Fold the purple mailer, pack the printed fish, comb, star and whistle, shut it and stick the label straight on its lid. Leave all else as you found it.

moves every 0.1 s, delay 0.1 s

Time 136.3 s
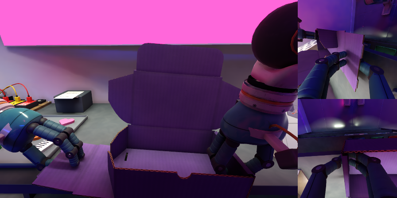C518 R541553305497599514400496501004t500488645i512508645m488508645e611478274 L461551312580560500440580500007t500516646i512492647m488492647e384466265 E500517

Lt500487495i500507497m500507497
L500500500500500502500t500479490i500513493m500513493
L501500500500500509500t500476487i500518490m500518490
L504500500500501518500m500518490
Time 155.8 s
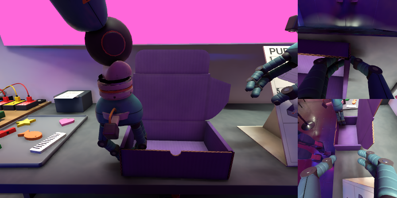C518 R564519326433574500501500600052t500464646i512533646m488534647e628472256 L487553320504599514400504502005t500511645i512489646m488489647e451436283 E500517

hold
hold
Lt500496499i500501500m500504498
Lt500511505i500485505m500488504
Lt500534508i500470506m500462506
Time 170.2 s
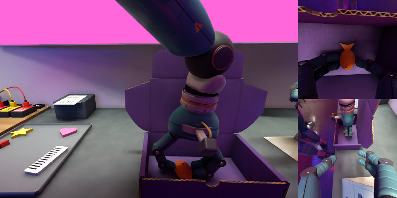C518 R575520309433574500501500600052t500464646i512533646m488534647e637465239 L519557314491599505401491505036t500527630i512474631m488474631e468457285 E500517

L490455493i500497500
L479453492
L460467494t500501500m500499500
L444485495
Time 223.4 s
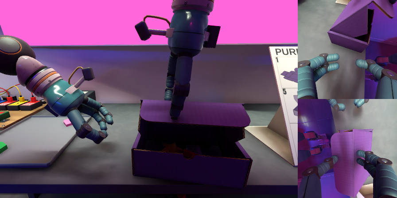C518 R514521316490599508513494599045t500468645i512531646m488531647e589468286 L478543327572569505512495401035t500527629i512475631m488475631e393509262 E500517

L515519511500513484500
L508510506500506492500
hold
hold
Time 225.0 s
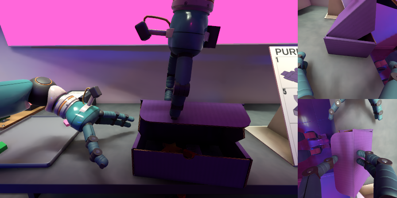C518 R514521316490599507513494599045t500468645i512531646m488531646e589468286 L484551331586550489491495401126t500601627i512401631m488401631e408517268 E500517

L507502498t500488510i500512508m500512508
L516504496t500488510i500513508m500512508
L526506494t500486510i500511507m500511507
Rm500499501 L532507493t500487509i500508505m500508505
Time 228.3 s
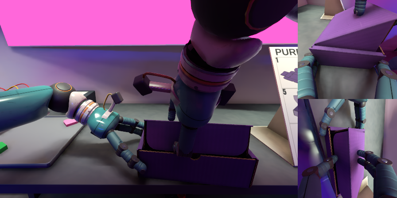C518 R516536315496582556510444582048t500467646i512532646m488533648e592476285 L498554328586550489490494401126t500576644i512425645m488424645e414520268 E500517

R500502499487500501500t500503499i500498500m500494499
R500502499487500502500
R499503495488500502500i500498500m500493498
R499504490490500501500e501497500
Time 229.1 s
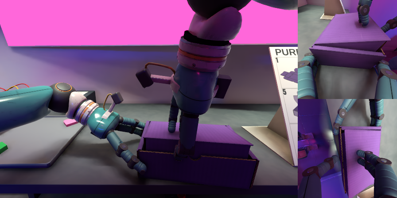C518 R516538311493596525513476596045t500469645i512530647m488532646e593475285 L498554328586550488490494401126t500576644i512425645m488424645e414520268 E500517

R499505497485500502500
R499506498488500502500
R499505499492500502500
Rm500497500
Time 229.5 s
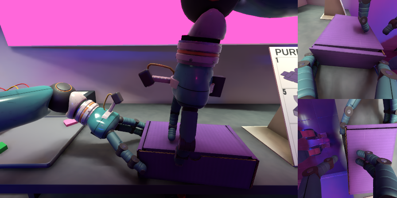C518 R516540309491599505513496599043t500468645i512530647m488528646e592477285 L498554328586550489490494401126t500577644i512425645m488424646e414520268 E500517

Rm500498501
Rm500499501
Lt500490504i500510504m500507503
Rm500500501 L499500501t500496502i500504502m500503501
Rm500501501 L498500501t500501500i500499500m500499500
L490498502t500501500i500498500m500498499
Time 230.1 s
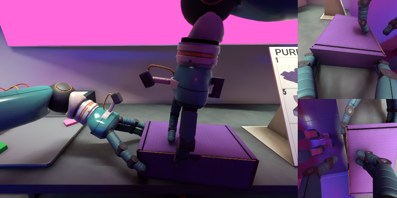C518 R516540309490599502513499599043t500468645i512530647m488528646e592477285 L497554328586550489490494401126t500578644i512424645m488424645e414520268 E500517

Rm500502501 L480496503t500502499i500497499m500497498
L470494504t500503498i500496498m500496497
Rm500502501 L464493505t500506495i500493495m500493495
Rm500503500 L473495504t500505497i500495497m500496498
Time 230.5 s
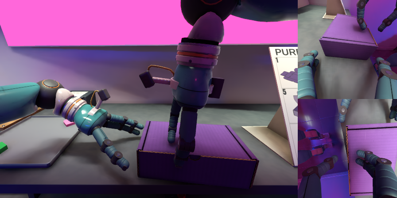C518 R516540309490599502513499599044t500468645i512530647m488528647e592478285 L487552330586550489491494401126t500581643i512420644m488420643e410519267 E500517

Lt500503498i500497498m500498499
Rm500503500 L499500500
Rm500504501
Rt500502500i500498500m500500501 L499499500500500501500t500495503i500503502m500503502
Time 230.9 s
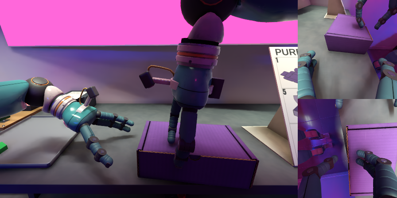C518 R515540309490599502513499599044t500468645i512530647m488529646e592478285 L483551330586550489490494401126t500585640i512417641m488417641e407517266 E500517

R500497501t500503500 L488488500506498507500t500487505i500511505m500512505
R500493501t500512497i500491498m500492498 L475473499514496515500t500487505i500512505m500513505
R500482501500498500500t500521493i500484495m500483495 L464462498520494521500i500511504m500511503
R501472502500496500500t500523492i500482495m500481495 L458457498523493525500t500497501i500510501m500510501
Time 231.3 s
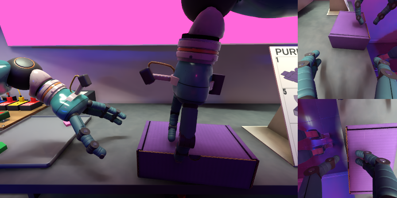C518 R516538309490599502513500599032t500476644i512525646m488525646e592477285 L475543330577563500495506400126t500573645i512427646m488428646e399513264 E500517

R503470509501487498500t500493503i500504502m500505502 L455462506522492525500i500513500m500513500e461454487
R506475518502474497500 L454471517521491523500t500497500i500512500m500512500
R508482523502467496500m500512503 L454484529518491520500t500491500i500512500m500512500
R509487524503466496500i500505501 L455493539516491517500t500489500i500513500m500512500
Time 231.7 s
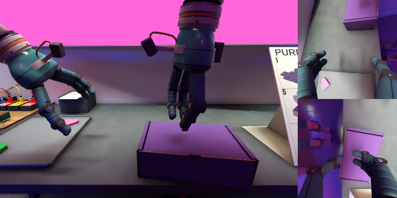C518 R518526314492600501485498599029t500477645i512523646m488523646e591471286 L454529335548581533500538407110t500569645i512441646m488442646e382495258 E500517

R508490523503466496500 L457499543514490515500t500490500i500512500m500512500
R508490524503465496500e493491503 L456500544514490514500t500491500i500512500m500512500
R508490523503465496500e493490502 L456499544515490514500t500491500i500512500m500512500
R509491523503465496500 L456501544515489515500t500491500i500512500m500512500
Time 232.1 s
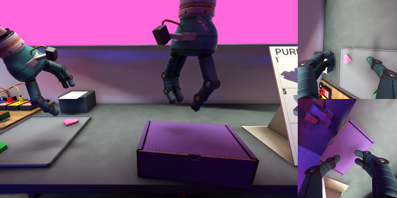C518 R521521324497600502438496578036t500473646i512526647m488526646e588467287 L434527354523580555502557418083t500556646i512456646m488457647e381490259 E500517

R509491524503465496500 L463506544521490512500t500490500i500512500m500512500
R508492523503465496500 L470517543527491509500t500490500i500512500m500512500
R507491522503467496500 L482524534530494505500t500490500i500512500m500512500
R508491521503468497500 L495525525531498502500t500490500i500505500m500505500
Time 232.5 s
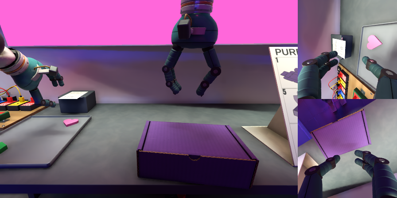C518 R525517334500600506407498537036t500473646i512526647m488526646e585465288 L418531374501559581501581441057t500544646i512470647m488471647e384495260 E500517

R505494514502479498500 L501519513521500500500t500488500i500505500m500505500
R502497506502492499500 Lt500488500i500503500
L501501500t500488500m500502500
R500501499500500500500 Lt500494499i500506499m500505499
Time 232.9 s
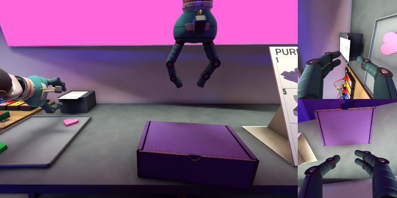C518 R527515339501600509401500513036t500473646i512526647m488526646e584464288 L417536379501538593500593462037t500531646i512476646m488477647e388510256 E500517

L500502500500500500500t500498500i500501500m500501500
L500501501501500500500t500495499i500503500m500503500
L501507509509499500500t500499500i500498500m500498500
L502514520519499499500t500498500i500498500m500498500e539550495
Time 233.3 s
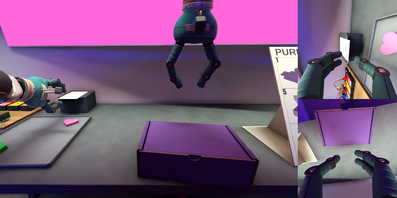C518 R527515339501600509401500513036t500473646i512526647m488526646e584464288 L417536379500535594500594465029t500525645i512479646m488479646e388511256 E500517

L501518522517499500500e547548499
L499513520508499501500e535522507
L500503514
L501503505
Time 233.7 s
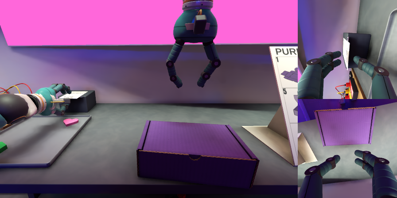C518 R527515339501600509401500513036t500473646i512526647m488526646e584464288 L418541388500518598500598482030t500524645i512477646m488477646e403526256 E500517

hold
L500500500
Lt500499500i500501500m500501500
Lt500495500i500504500m500505500
hold
Lt500495500i500504500m500505500
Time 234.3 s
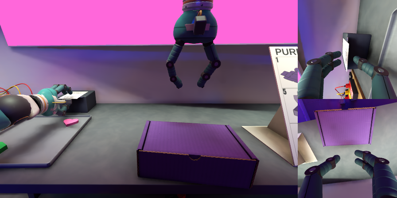C518 R527515339501600509401500513036t500473646i512526647m488526646e584464288 L418541389499518598500598482027t500522645i512478646m488478646e405526258 E500517

Lt500495500i500504500m500505500
Lt500495500i500504500m500505500
Lt500496500i500504500m500505500
Lt500495500i500504500m500505500
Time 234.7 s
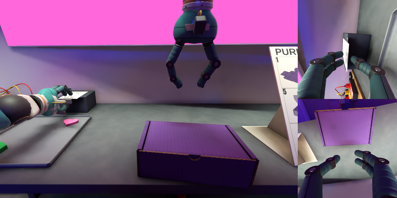C518 R527515339501600509401500513036t500473646i512526647m488526646e584464288 L418541389499518598500598482015t500516645i512483646m488484646e405526258 E500517

Lt500496500i500504500m500505500
Lt500496500i500504500m500505500
Lt500495500i500504500m500505500
Li500504500m500505500
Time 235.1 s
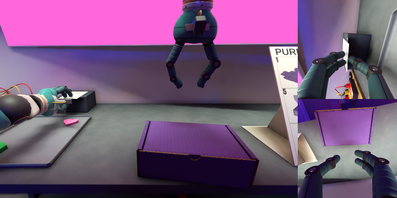C518 R527515339501600509401500513036t500473646i512526647m488526646e584464288 L418541389499518598500598482005t500511645i512487646m488490647e405526258 E500517

Lt500495500i500504500m500505500
L500499500t500501500i500504500m500500499
L500497500i500505500m500500499
L500494500t500498499i500500499m500503499
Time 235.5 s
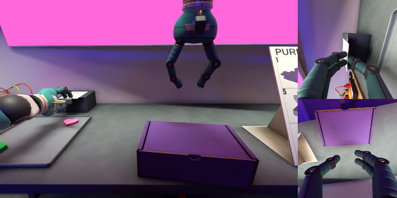C518 R527515339501600509401500513036t500473646i512526647m488526646e584464288 L418541389499518598500598482000t500508646i512492646m488492647e405526258 E500517

L500491498t500492497i500502498m500506498
L500487495t500488495i500504497m500509497
L500483492t500487494i500507497m500509496
L508482487t500489495
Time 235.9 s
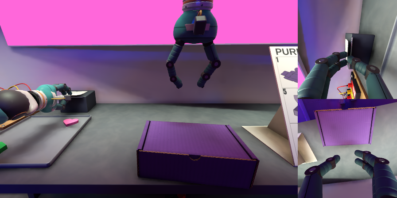C518 R527515339501600508401500513036t500473646i512526647m488526646e584464288 L418537388499518598500598482000t500507646i512492646m488494646e403524257 E500517

L522484482500501499500i500508497
L533483476
L539481472501502500500
L542483469e502510490
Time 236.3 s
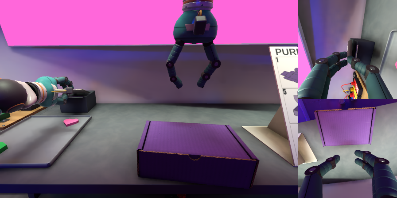C518 R527515339501600509401500513036t500473646i512526647m488526646e584464288 L426530380500518598500598482000t500507645i512493645m488494646e400526253 E500517

R500500500 L543488469501502500500
L544494469
L545499468500502500500
L546501467500502500500
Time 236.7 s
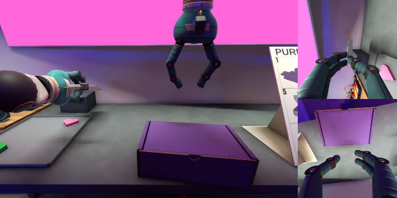C518 R527515339501600509401500513036t500473646i512526647m488526646e584464288 L445525367503516599500599484000t500507645i512493645m488494646e403532249 E500517

L546501467501502500500e521517491
L545502467501502500500
L545502468501502500500
L545502468500502500500
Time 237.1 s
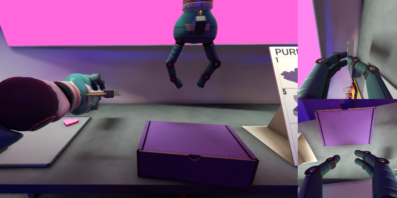C518 R527515339501600509401500513036t500473646i512526647m488526646e584464288 L465525353506516599499599484000t500507645i512493645m488494646e412539245 E500517

L545501468500502500500e528514492
L546502467501502500500e529512491
L546503467e530512490
L545502468500502500500
